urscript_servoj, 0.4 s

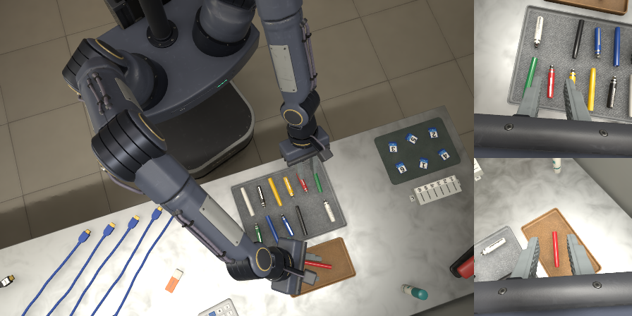R joints -13 55 -14 67 42 31 107, 717 -53 157, 52 50 -70, 70 -72 0, 34. L joints -45 43 -38 113 44 5 140, 526 85 114, 52 -11 -84, -21 -98 0, 27. Torso joints 494. Base. Camera 538 -151 1011, -16 12 -98, 58 81 0
servoj([-0.2201, 0.9646, -0.2387, 1.1668, 0.7371, 0.5402, 1.8611]) # right
rq_move(176) # right
servoj([-0.7883, 0.7473, -0.6626, 1.9693, 0.7760, 0.0886, 2.4471]) # left
rq_move(192) # left
set_torso([0.494])
set_base([0.000, 0.000, 0.0000])

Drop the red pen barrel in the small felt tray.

servoj([-0.2251, 0.9554, -0.2454, 1.1689, 0.7321, 0.5501, 1.8690]) # right
servoj([-0.9300, 0.7077, -0.8125, 1.9815, 0.6865, 0.1871, 2.5596]) # left
set_base([0.000, 0.000, 0.0002])
